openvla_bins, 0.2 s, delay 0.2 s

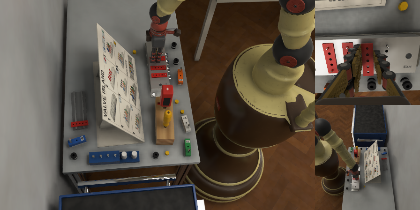R -11 -218 1477, -8 46 88, -11 -89 45, 22. Base. Camera 1280, 7 -46 -89

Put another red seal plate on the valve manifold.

127 130 133 128 128 128 35 128 128 128
